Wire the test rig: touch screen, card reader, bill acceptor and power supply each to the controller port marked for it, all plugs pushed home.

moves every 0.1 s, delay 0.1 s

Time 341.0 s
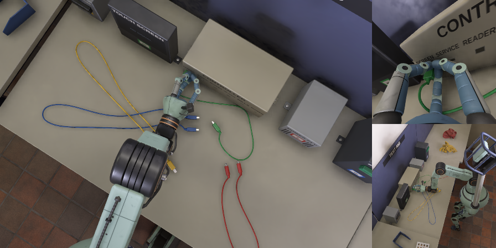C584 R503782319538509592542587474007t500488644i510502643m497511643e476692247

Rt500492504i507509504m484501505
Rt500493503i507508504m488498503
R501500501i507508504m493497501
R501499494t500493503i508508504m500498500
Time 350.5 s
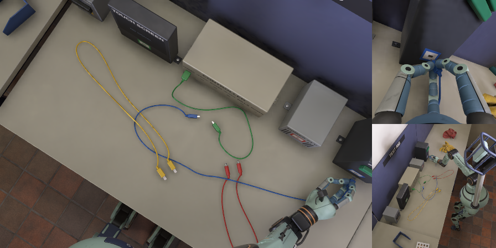C584 R627783237582511556557498418004t500492645i511504646m489503646e531702192

R504501506
R502500504500500499500
R501500503
R500500503500501498500
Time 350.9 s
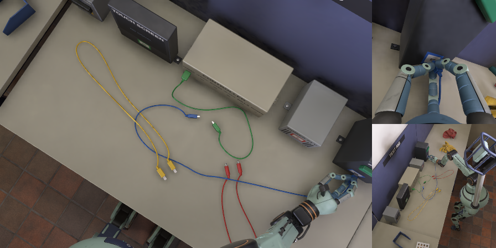C584 R628783239582511556556498417003t500494644i511504646m489503646e531704193

R500500503499501497500
R501500502500501500500
R503499500502501503500
R503499501
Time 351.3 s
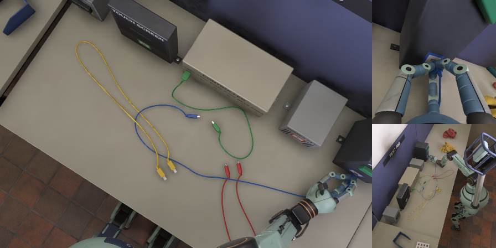C584 R628783239583511554554499416003t500494644i511504646m489503646e530704194

R502500502500500500500
hold
hold
hold
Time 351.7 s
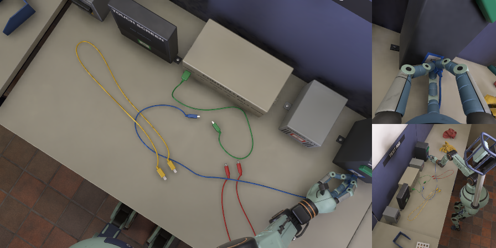C584 R627783239584510554554498416003t500494644i511505646m489503646e530704194

R502501501498498494500t500519487i469484475m531485475
R502502501497496490500t500520486i468483473m532485473
R503502501497495493500m533485473
R503501501498495498500
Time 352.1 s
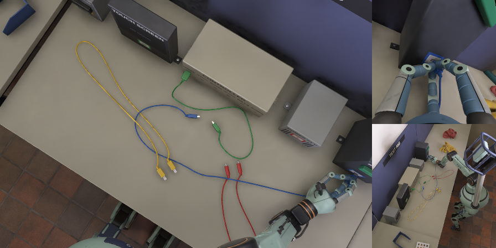C584 R628783239582505557558491419002t500495643i511505646m489502646e531708193

R503500501504498505500
R502500502509502510500
R502500504506503507500
R502500504500503502500
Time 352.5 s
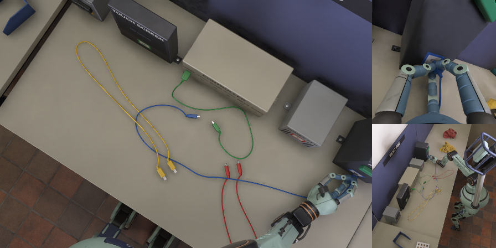C584 R628783239582507557557502418002t500495643i510505646m489501646e531706193

R503500503497500498500
R503501503497498496500
R504501502498498496500
hold
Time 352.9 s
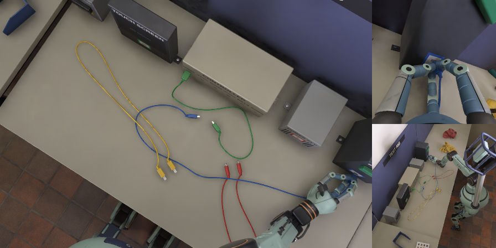C584 R628783239582506558558496419001t500496643i510506646m489500645e531707193

hold
R503500503500500502500
R503499503501500504500
R503500504501501502500
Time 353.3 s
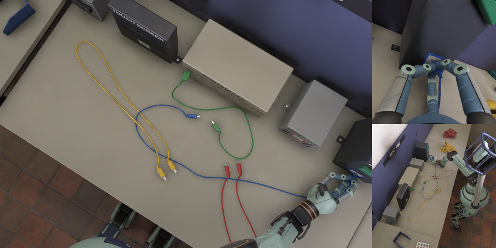C584 R628783239581508558558498419001t500496643i510506646m489500645e531706193

R503501504500503498500
R503501504494500492500
R504501504488497488500
R505501503492496491500
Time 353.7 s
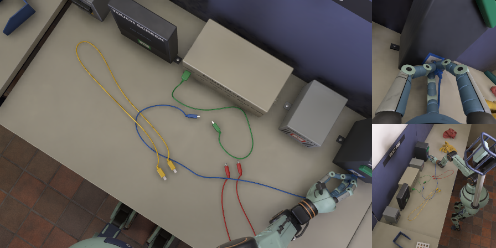C584 R628783240582503558557483420001t500497642i508508645m490497644e531708193

R506501502500496498500
R505500503503499503500t500514491i477483479m531493477
R501500501504502505500i479481479
R499499501503502504500t500493506i505496504m505508503
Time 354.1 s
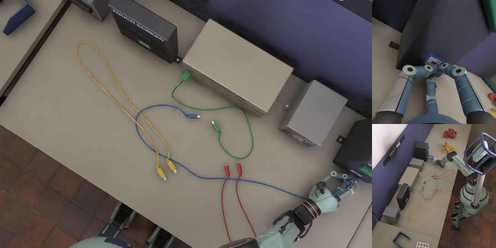C584 R629783241581504558558489419000t500500641i501508643m490495644e532710193

Rt500494506i504495503
Rt500496505i502494502m506507502
Rt500498501i495492496m510505497
Rt500503498i489489492m516501493
Rt500499500i494493496m511504497
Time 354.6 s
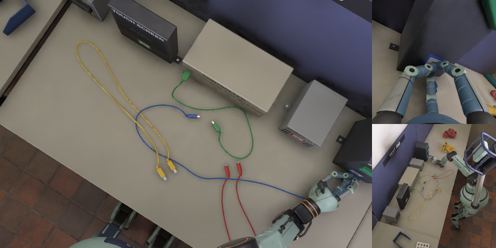C584 R629783241581505558558490419000t500498644i505508647m489496647e531709193

Ri496494497m510505498
R499500500t500498501i496494497m507500498
R491499498499500502500t500493502i500497498m502503499
R482498496497500505500t500484503i509502500m493509500
R475493495495500507500t500477502i516506500m486514500
R472488494494500508500t500480501i516507500m486512500
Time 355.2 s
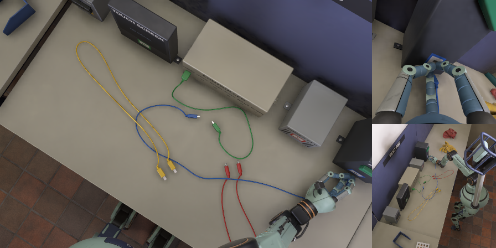C584 R624783239581510558558490419009t500488646i510507647m486500647e530700194

R475480494494500508500t500490500i511505500m492511500
R480475494494500508500m498507500
R486475495495500507500i502501500
R491479496496500506500
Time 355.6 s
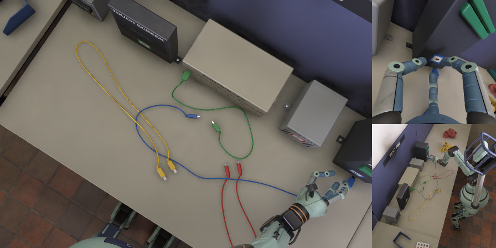C584 R613773236579526556560490420037t500474646i523514647m476513647e524681193

R495487497497500504500
R498494499i499499500m501500500
R500498500500500501500
hold
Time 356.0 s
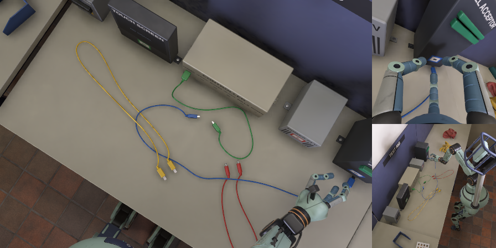C584 R611770236578530555560490421037t500474646i523513647m477513647e521675192

hold
hold
hold
R503501498498505502500t500503499i496497498m504498498
R506502495495511505500t500513495i483490492m516491492
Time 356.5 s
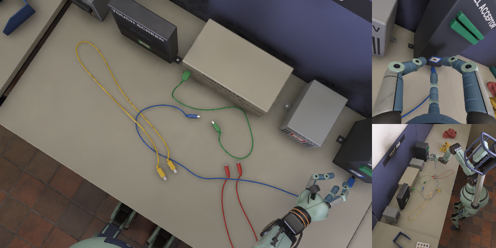C584 R612770235578531554559490420036t500474646i522513647m477513647e521675193

R508502493494515508500t500505498i493496497m507496497
R509502492494519512500t500513494i483490491m517490491
R510502492497521515500t500494504i509505505m492504505
R509503492501520518500t500494504i510506505m491505505
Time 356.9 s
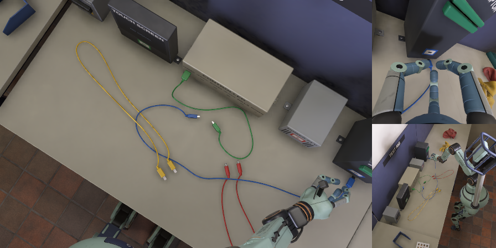C584 R616771232583546532540491409006t500485642i508504640m491505640e517671197

R509503492505518519500
R509501492509516519500t500497501
R508501492513513519500
R508502492515512518500
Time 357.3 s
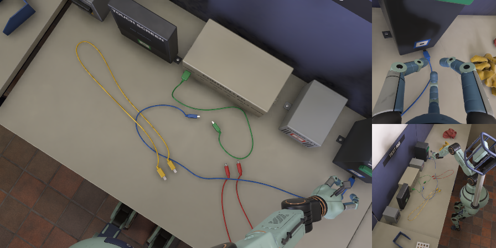C584 R620773228571568518514512402030t500477647i520511646m480511646e517670196

R509503491515511518500
R508503492515510517500
R508503493515509516500
R508504493516508515500
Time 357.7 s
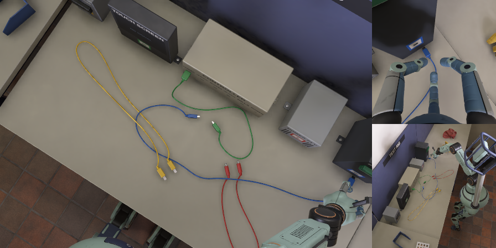C584 R622774225557579524495532405030t500477647i520512646m480511646e521674191

R507505494518506513500
R507507495520504511500
R507508497521502510500
R506509498521501509500
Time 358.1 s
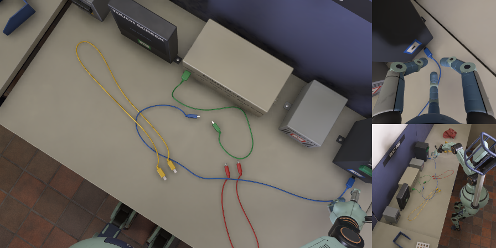C584 R626777223542579545477557421030t500477647i520512646m480511646e527682183

R505510500521501507500
R505510501520501505500
R504510503515500503500
R503511504509500502500
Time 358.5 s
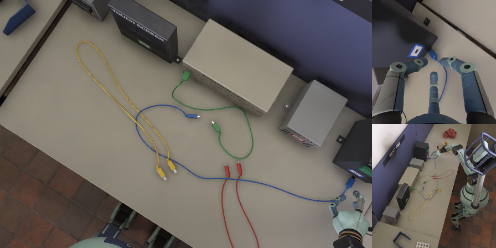C584 R628781225536567565471574439030t500477647i520512646m480511646e532692177

R502508504505500501500
R501504502
hold
R500501500
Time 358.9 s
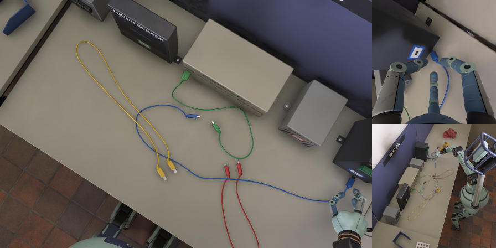C584 R628783226535565568470576443030t500477647i520512646m480511646e533696177

hold
hold
hold
R501506507498505501500
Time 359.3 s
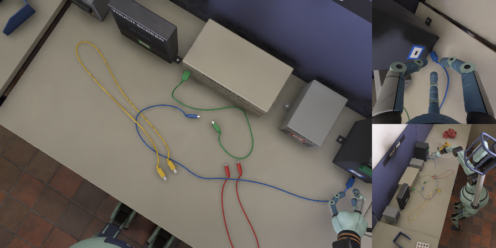C584 R628783226536565567469576443030t500477647i520512646m480511646e533696177

R502512514495509503500
R504515518494510504500
R506514519495510503500
R508512517497507502500
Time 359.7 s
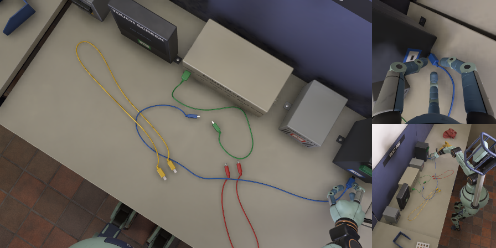C584 R630790234541571557458570443030t500477647i520512646m480511646e532698184

R508508513
R505503507
hold
hold
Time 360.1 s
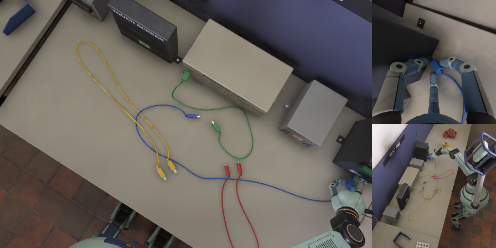C584 R632791236542572556457570443029t500477647i520511646m480511646e533703186

Rt500505500i497499501m503499501
hold
Rt500505500i496499500m504499500
Rt500505500i495498500m505498500
R501501500t500505500i495498500m505498500
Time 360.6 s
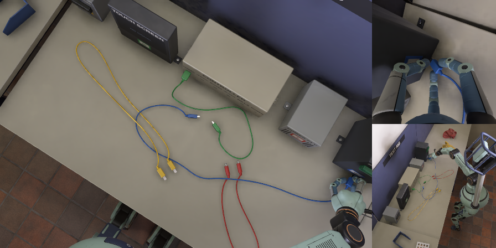C584 R632791236542572556457570443018t500484647i516508647m484508647e533703186

Rt500505500i495498500m504498500
Rt500505500i500501500m500501500
Rt500505500
Rt500505500
